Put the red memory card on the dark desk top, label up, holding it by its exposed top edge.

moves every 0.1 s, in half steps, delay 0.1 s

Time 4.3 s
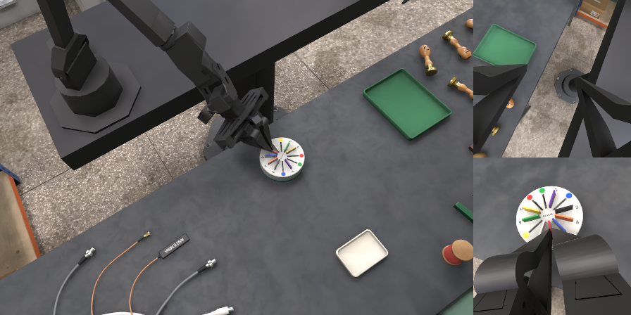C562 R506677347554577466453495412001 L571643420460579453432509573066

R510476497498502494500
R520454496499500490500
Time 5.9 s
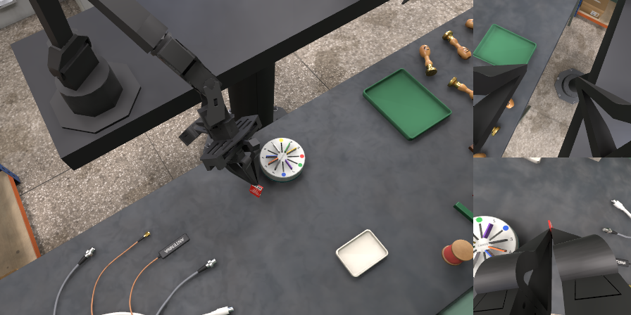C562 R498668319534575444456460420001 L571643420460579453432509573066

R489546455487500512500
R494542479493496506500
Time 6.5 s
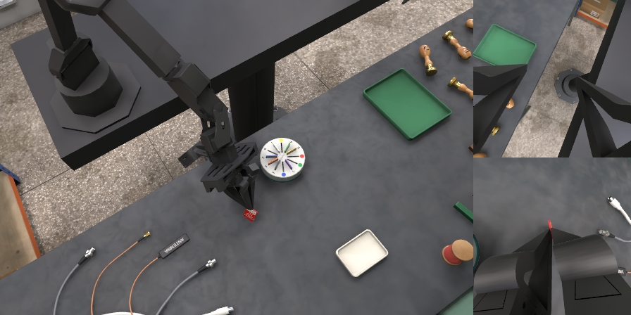C562 R496677314530575441459454421001 L571643420460579453432509573066

hold
R499500498500500500500
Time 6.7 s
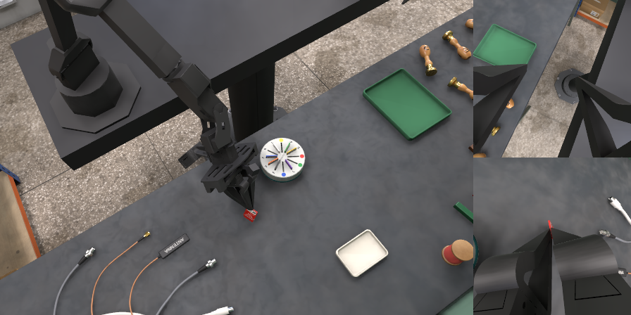C562 R496677314530575441459454421001 L571643420460579453432509573066

R499504498
R500508500
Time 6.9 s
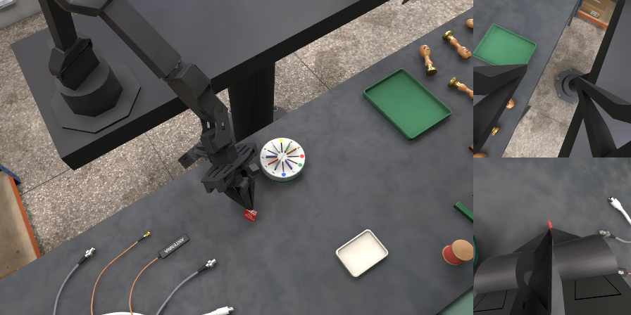C562 R496678314530575441459454421001 L571643420460579453432509573066

R499506498
R500504500
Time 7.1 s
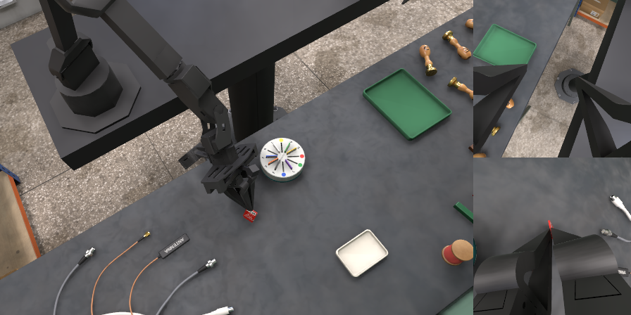C562 R496678314530575441459454421001 L571643420460579453432509573066

R500506500500500500510
R500510500500500500507
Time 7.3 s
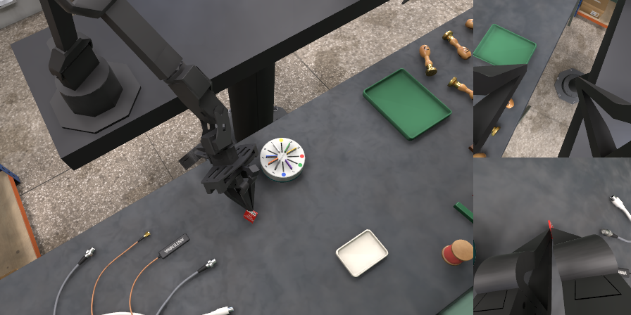C562 R496679314530575441458454421009 L571643420460579453432509573066

R498514501
R501512502498498501505
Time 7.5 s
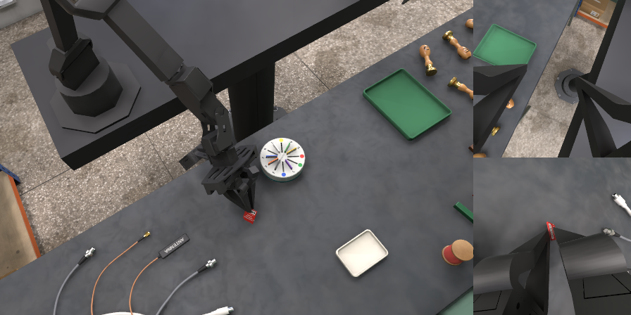C562 R495680314530575441458454421006 L571643420460579453432509573066

R503510503498498501510
R508508506
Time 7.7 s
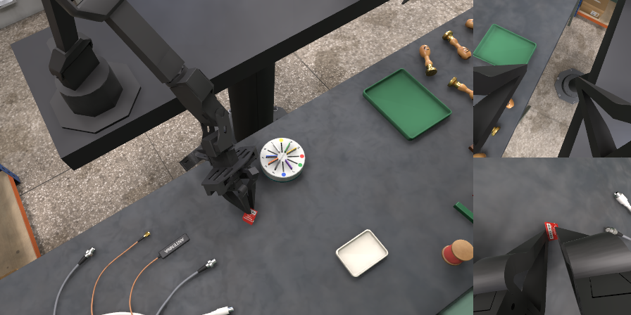C562 R495681314530575441458454421016 L571643420460579453432509573066

R514502511498498499500
R523482514496500495500
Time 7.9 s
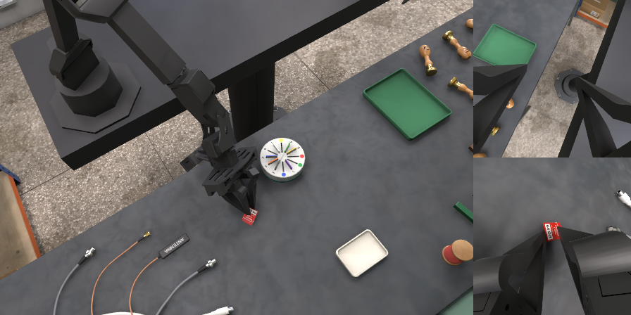C562 R496683314529575441459454421016 L571643420460579453432509573066

R532462516493500492500
R533444519
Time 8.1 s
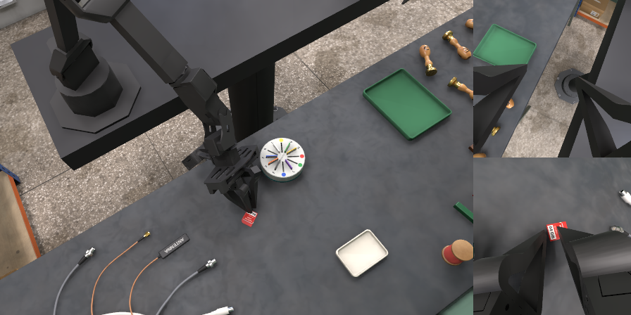C562 R497683316529575441458454422016 L571643420460579453432509573066

R532424522
R521402529496500493500
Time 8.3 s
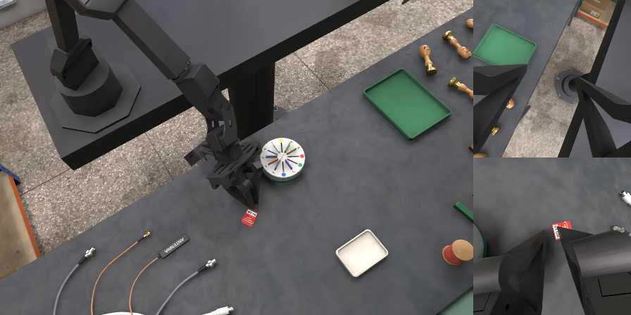C562 R498680318529574440459453422016 L571643420460579453432509573066

R510388535498502492540
R511374536497502490540
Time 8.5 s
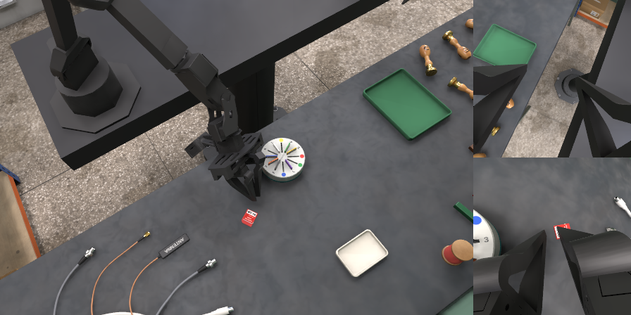C562 R499674321530574440460453422022 L571643420460579453432509573066

R510370535497502490540
R510388528497502490514
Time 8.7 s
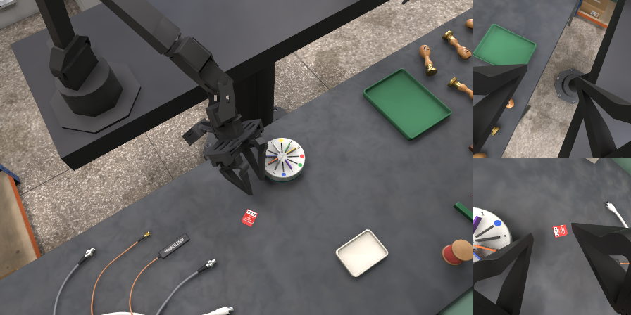C562 R499665324530574439459452422060 L571643420460579453432509573066

R510408520
R509434510
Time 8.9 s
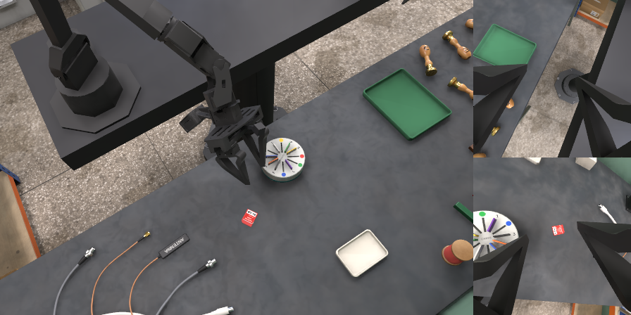C562 R499660326530574439459453422066 L571643420460579453432509573066

hold
hold
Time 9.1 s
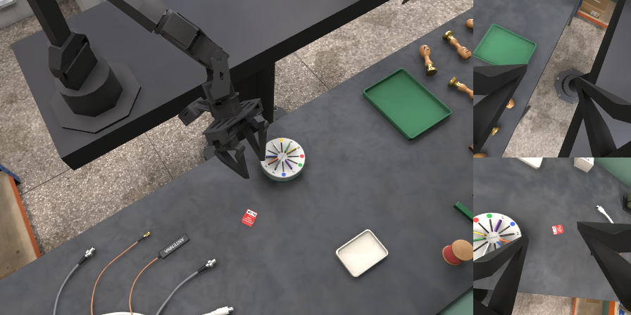C562 R499658327530574439458453422066 L571643420460579453432509573066

hold
hold
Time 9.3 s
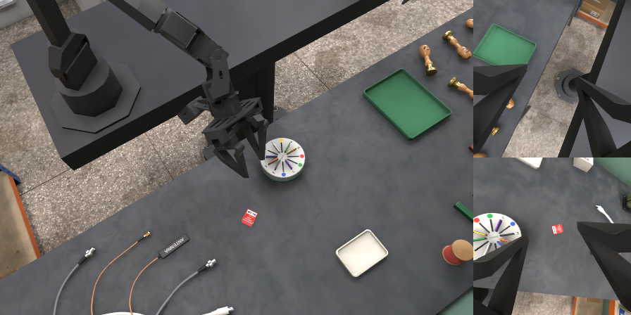C562 R499658327530574439458453422066 L571643420460579453432509573066

hold
hold
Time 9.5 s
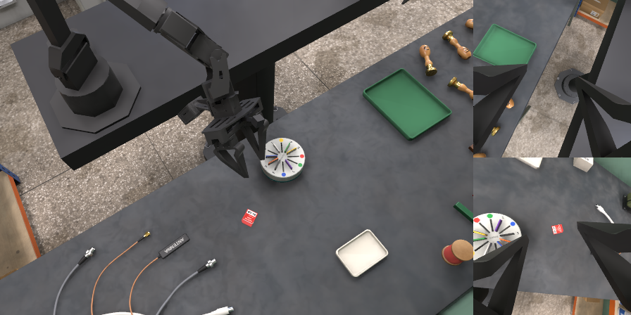C562 R499658327530574439458453422066 L571643420460579453432509573066

hold
hold
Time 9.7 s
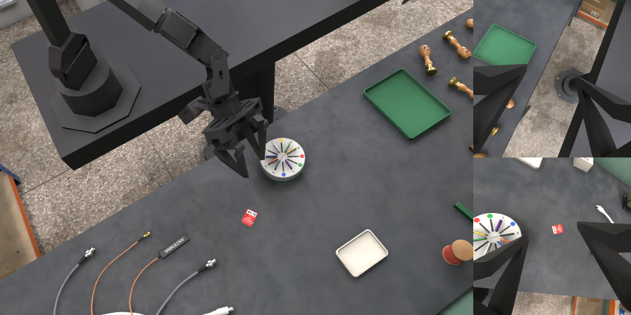C562 R499658327530574439458453422066 L571643420460579453432509573066

hold
hold
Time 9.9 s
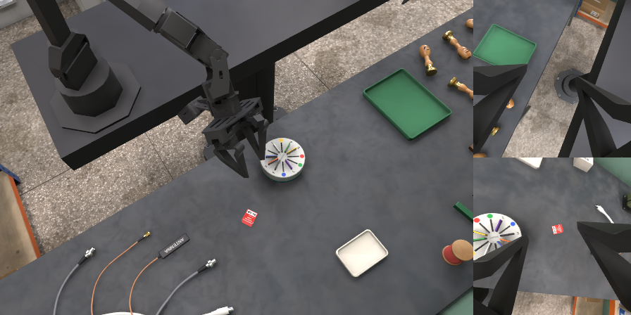C562 R499658327530574439458453422066 L571643420460579453432509573066

done
